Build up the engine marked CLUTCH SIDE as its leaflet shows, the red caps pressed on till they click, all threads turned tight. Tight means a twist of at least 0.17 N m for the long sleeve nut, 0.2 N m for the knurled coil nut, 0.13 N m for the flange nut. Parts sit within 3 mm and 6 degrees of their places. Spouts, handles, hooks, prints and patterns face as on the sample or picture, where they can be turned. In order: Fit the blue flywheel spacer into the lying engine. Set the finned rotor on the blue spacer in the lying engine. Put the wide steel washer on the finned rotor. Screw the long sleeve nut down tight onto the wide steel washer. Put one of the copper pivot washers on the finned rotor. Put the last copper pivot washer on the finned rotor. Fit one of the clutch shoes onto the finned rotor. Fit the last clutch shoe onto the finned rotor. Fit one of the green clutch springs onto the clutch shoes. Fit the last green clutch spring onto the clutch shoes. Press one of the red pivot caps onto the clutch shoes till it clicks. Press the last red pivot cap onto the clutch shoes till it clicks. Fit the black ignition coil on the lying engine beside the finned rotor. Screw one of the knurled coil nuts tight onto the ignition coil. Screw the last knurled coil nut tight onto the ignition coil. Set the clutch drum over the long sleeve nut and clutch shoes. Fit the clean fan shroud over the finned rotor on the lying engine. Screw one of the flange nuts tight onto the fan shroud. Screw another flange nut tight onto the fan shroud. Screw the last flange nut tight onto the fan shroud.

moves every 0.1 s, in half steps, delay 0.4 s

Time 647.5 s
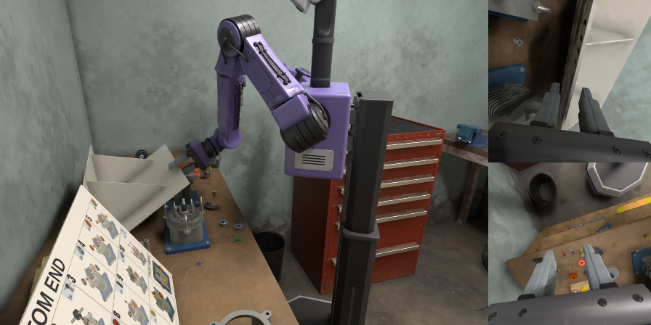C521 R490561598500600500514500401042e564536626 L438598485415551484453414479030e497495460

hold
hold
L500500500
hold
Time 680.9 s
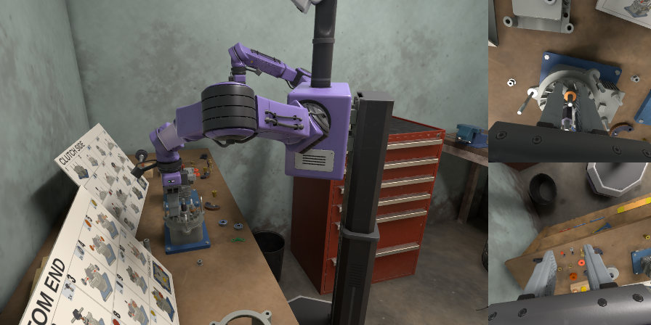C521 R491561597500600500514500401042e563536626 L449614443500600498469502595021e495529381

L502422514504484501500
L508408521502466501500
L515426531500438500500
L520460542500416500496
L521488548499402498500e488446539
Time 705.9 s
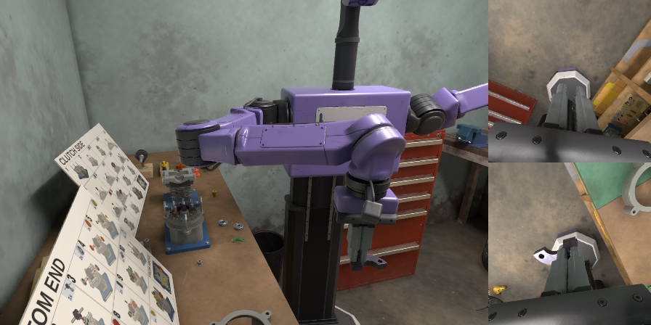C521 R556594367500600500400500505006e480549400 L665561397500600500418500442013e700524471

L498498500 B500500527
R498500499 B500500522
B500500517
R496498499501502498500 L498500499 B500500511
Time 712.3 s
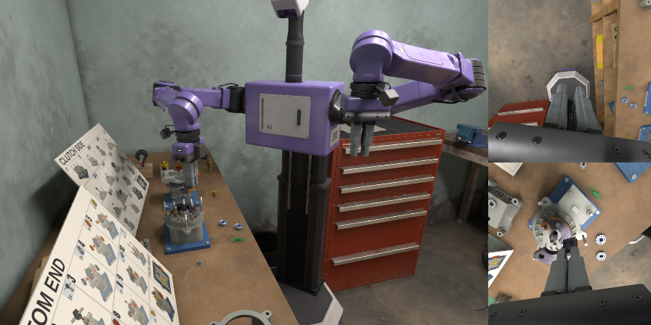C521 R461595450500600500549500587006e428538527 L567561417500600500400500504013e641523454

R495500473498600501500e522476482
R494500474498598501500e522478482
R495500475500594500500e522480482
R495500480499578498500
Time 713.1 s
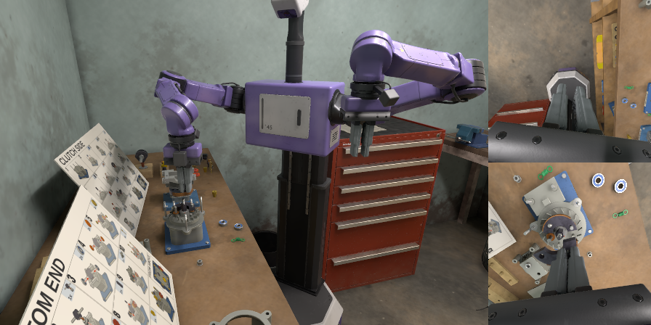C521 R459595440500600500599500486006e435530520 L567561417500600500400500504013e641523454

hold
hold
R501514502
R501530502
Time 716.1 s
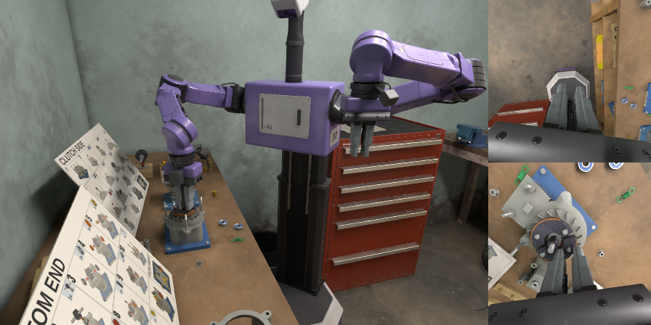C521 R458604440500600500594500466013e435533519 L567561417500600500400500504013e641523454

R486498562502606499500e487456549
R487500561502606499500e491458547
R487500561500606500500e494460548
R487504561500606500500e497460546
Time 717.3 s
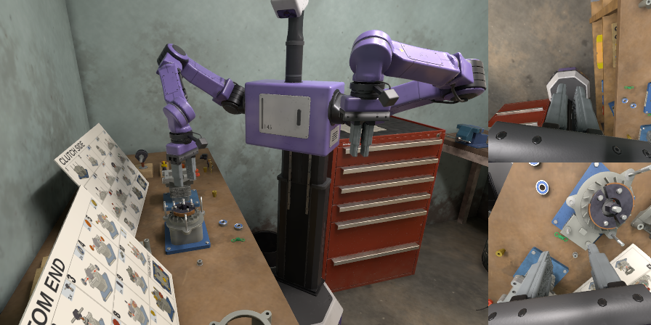C521 R452601470500600500443500418053e436506542 L567561417500600500400500504013e641523454

R494614510500526500500e554520407
R497604502e538536415
R500582500e526536434
R501548502498500501500
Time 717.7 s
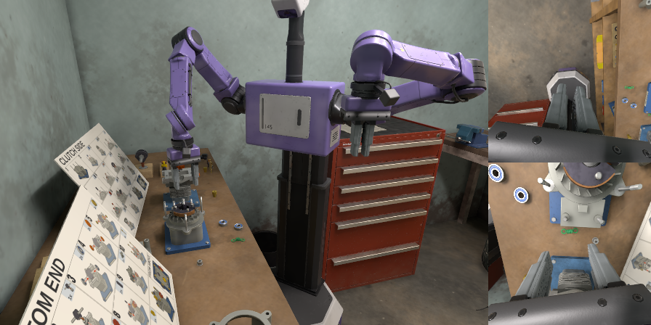C521 R451610477500600500411500454053e448496538 L567561417500600499400500504013e641523454

hold
R500504500
hold
hold
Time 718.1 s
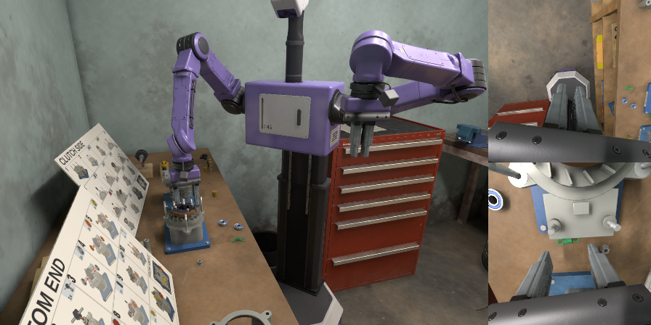C521 R450628478500600501408500461053e456502522 L567561417500600500400500504013e641523454

R502514499
R502526499e512516477
R503538501e518522468
R500538500500498500500e520522467
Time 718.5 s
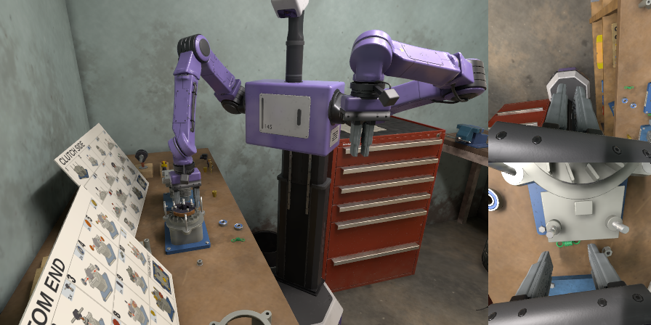C521 R450629478500600500408500461053e456502521 L567561417500600500400500504013e641523454

R500534500e512522474
R500524500e509516480
R500514500
hold
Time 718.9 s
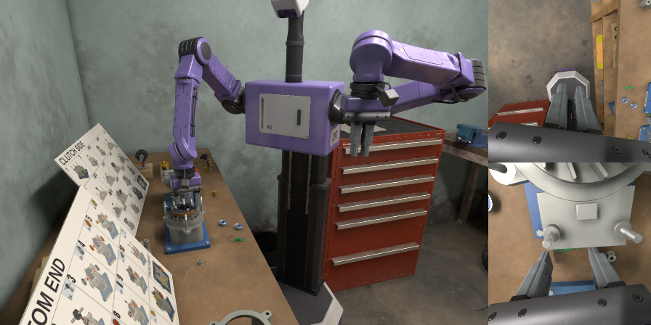C521 R450634478500600500408500461053e459505517 L567561417500600500400500504013e641523454

R500502500
hold
R500502500500500500496
hold
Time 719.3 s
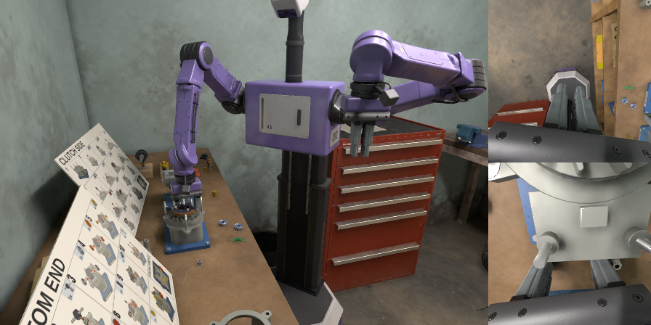C521 R450637478500600500408500460053e460507514 L567561417500600500400500504013e641523454

hold
R500502500500500500496
hold
R500502500500500500496
hold
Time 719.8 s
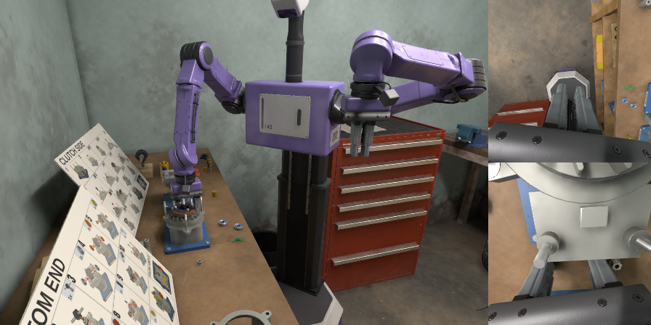C521 R450637478500600500408500460049e460508514 L567561417500600500400500504013e641523454

R500502500500500500496
hold
R500502500500500500496
hold
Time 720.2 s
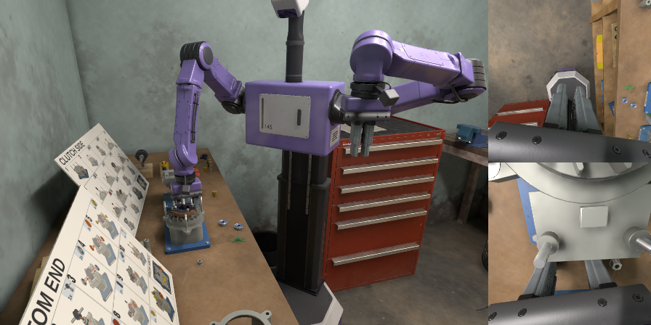C521 R450637478500600500408500460041e460508514 L567561417500600500400500504013e641523454

hold
R500482500
R500460500
R500426500500500500505
R501404502
R501386502
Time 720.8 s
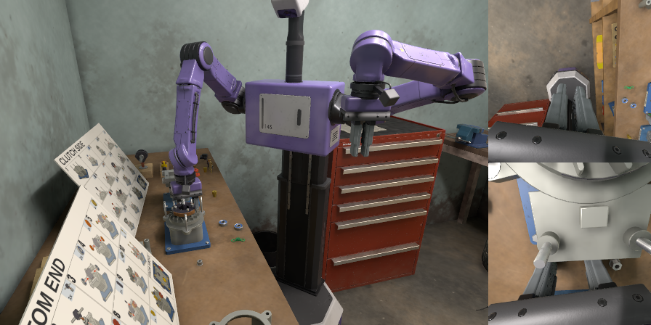C521 R450637478500600500408500460040e460507515 L567561417500600500400500504013e641523454

R499380498500498500500e515438572
R500384484502484499500e505452567
R497394464502466499500e493470551
R497420432502440499500e479500515
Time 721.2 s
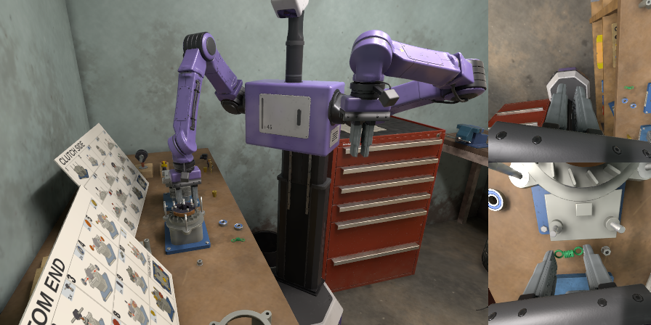C521 R450622478500600500408500460040e463497523 L567561417500600500400500504013e641523454

R495446405500420500500e465526484
R494470387500410500500e458548460
R493482386500410500500e460558449
R495490401500424500500e470556450
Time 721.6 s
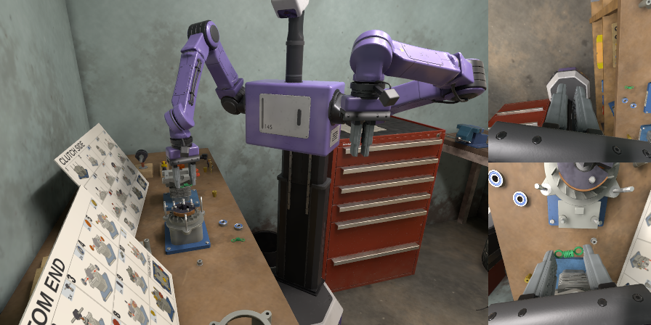C521 R450604474500600500414500449040e464491532 L567561417500600500400500504013e641523454

R497494425498442501500
R499498456498466501500
hold
hold
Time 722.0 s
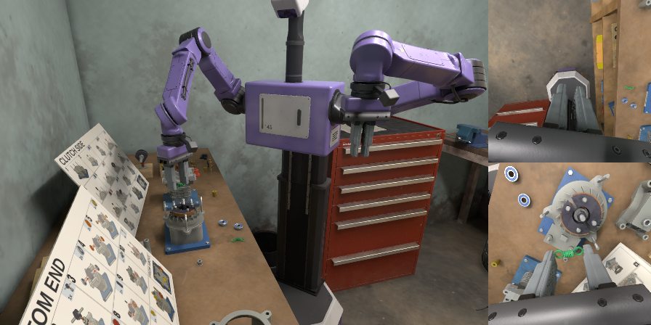C521 R449598453500600501457501410040e456500524 L567561417500600500400500504013e641523454

hold
hold
R498518501500498500492
R498536501499496498500
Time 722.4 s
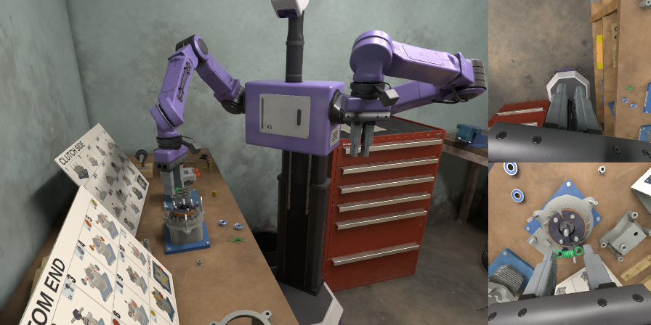C521 R449598447500600500471500404040e455504521 L567561417500600500400500504013e641523454

R498550501
R500548500
R500540500
R500530500
R500522500
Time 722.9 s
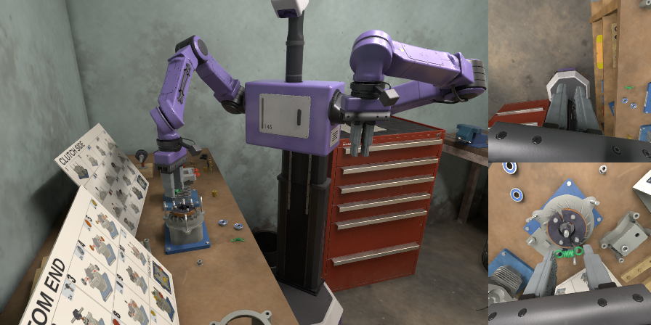C521 R449602447500600500472500404040e454506520 L567561417500600500400500504013e641523454

R500520500
hold
hold
R500512500
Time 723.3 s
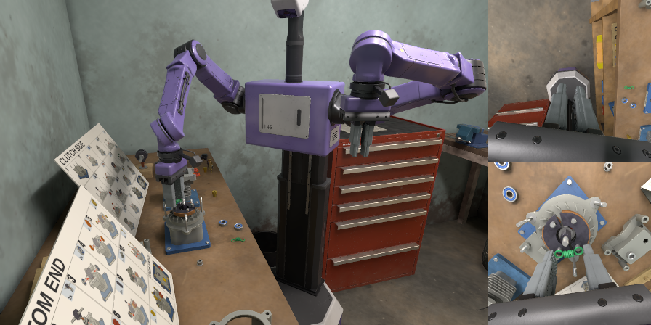C521 R449609447500600500473500404040e454508517 L567561417500600500400500504013e641523454

hold
hold
R500506500501500502510
R500502500501500502509
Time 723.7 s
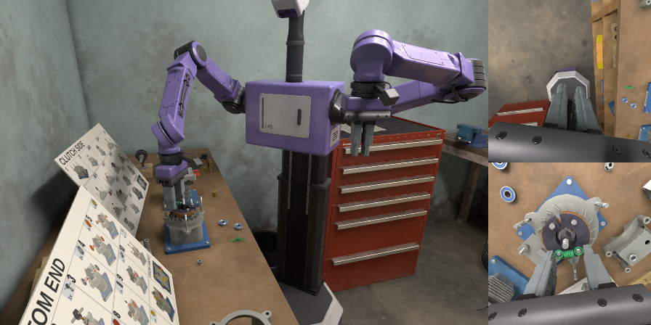C521 R449609447500600500473500404040e454508517 L567561418500600499400500504013e641523454

R506494499
R511484498e499494505
R512484500e499494505
hold
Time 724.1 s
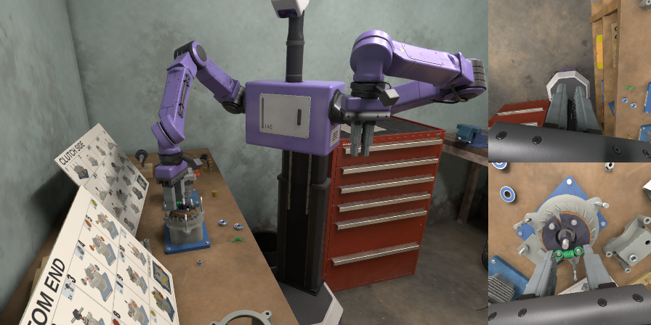C521 R449610447500600500473500404050e454509517 L567561418500600500400500504013e641523454

hold
hold
R499500498500500500488
hold
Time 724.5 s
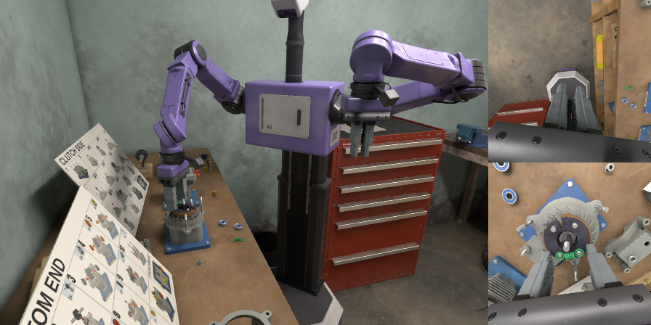C521 R450608447500600500473500404049e454508518 L567561417500600500400500504013e641523454

R500500500
hold
hold
hold
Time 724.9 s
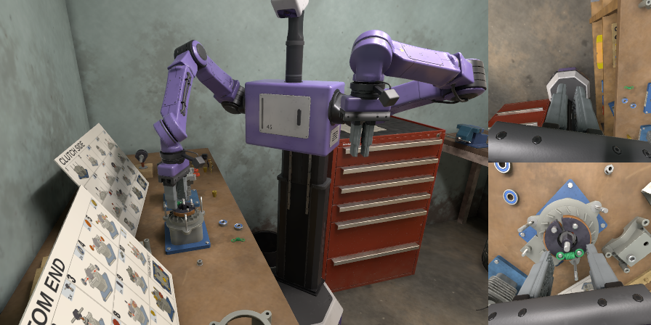C521 R450608447500600500473500404049e454508518 L567561417500600500400500504013e641523454

R500506500
R501514502
R501524502
R500530500
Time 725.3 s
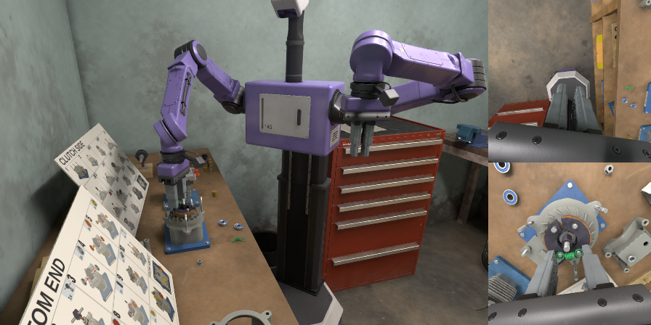C521 R450608447500600500473500404037e454508517 L567561417500600500400500504013e641523454

R500536500
hold
hold
hold
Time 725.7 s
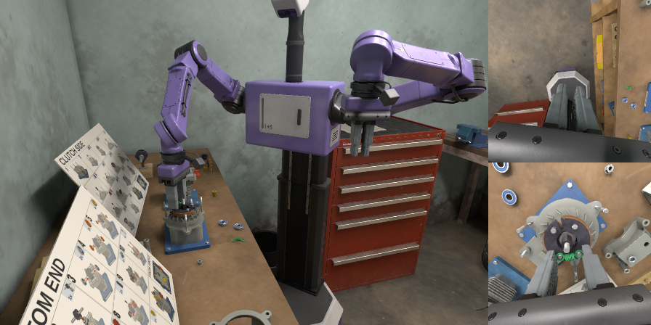C521 R450609447499600500473499404037e454508517 L568561418500600499400500504013e641523454

hold
R498502501
R503478501501498497500
R518444499499482498500
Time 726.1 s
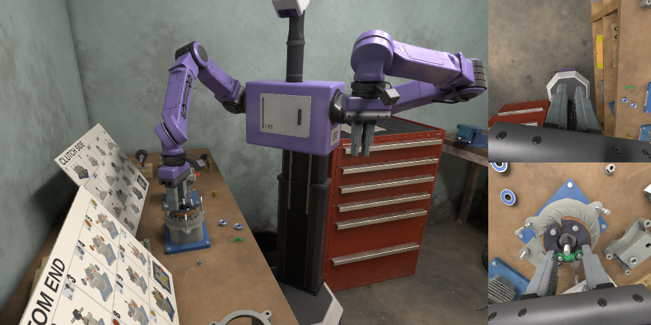C521 R451610447499600500473500404037e454509516 L568561418500600499400500504013e641523454

R537416496499460498500
R564430499498432501500e502476520
R584464497500412500516e499496505
R594496493500400500500e499510491
R593512489502396499500e502518480
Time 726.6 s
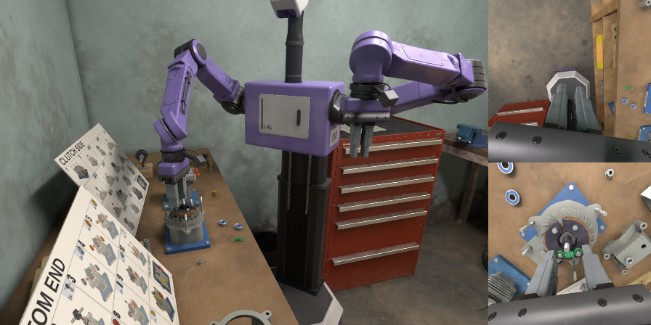C521 R453603446500600500482500402037e455505519 L567561417500600500400500504013e641523454

R594516490500394500500e503522477
R594518493500394500500e503526473
R590522495500396500500e503532470
R583532495500396500500e503540466
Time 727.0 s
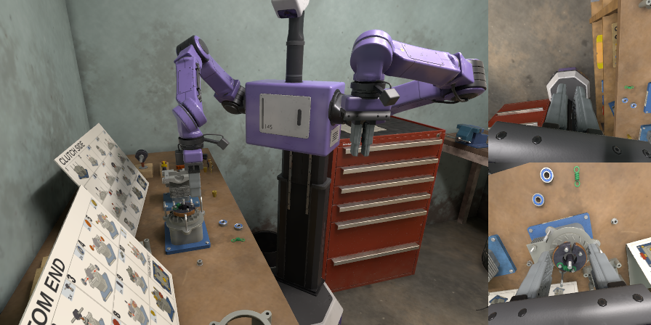C521 R466598446500600500531500405053e455505520 L567561417500600500400500504013e641523454

R570554493500396500500e499552463
R557572494499398498500e496562463
R544594495499410498500e497572460
R534606498500428500500e503574461
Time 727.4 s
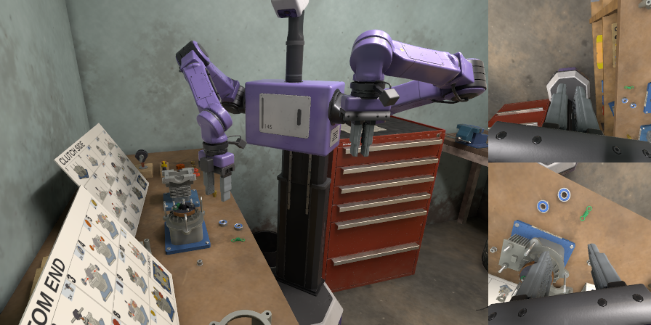C521 R484603444500600500586500450053e456511514 L567561417500600499400500504013e641523454

R522600501500454500500e506566466
R510582501e505552476
R503550501e502532487
R500524500e501514495
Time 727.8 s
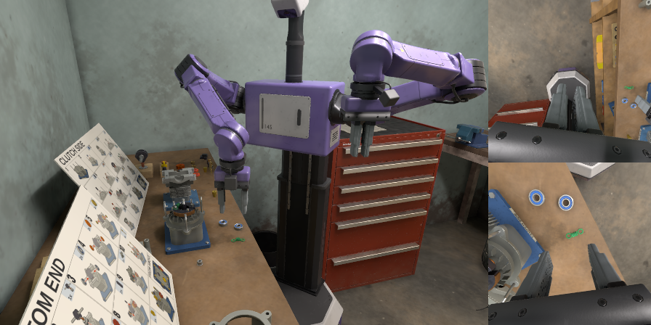C521 R493618443500600500600500504053e456522507 L567561417500600500400500504013e641523454

hold
hold
hold
R499512498
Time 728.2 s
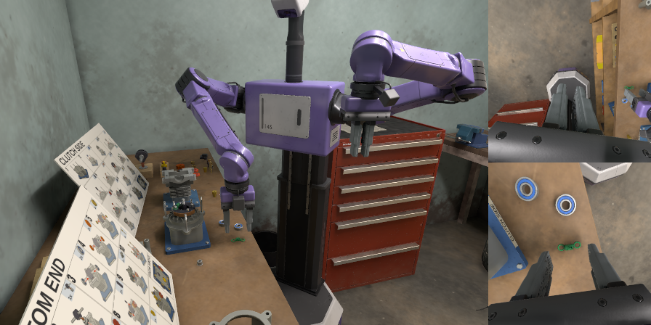C521 R495629443500600500599500514053e457530504 L567561417500600500400500504013e641523454

R499526498
R499538498
R500538500
R500532500
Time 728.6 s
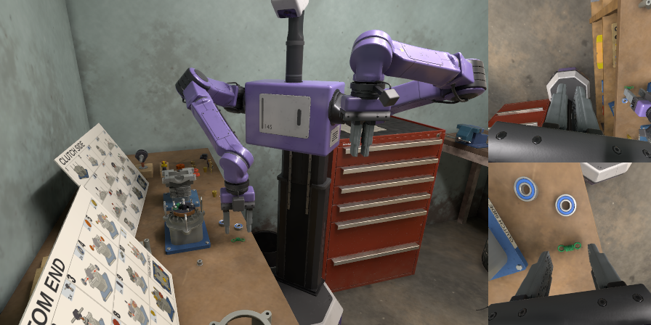C521 R495629443500600500599500513053e457530504 L567561417500600500400500504013e641523454

R500526500
hold
R500506500
hold
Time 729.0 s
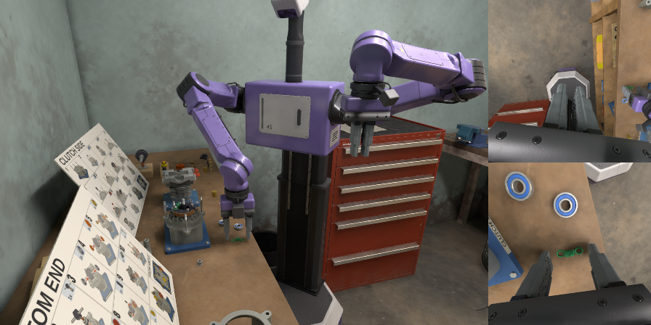C521 R495636443500600500599500513053e458533502 L567561417500600500400500504013e641523454

R500502500500500500496
hold
R500502500500500500496
hold
R500502500500500500496
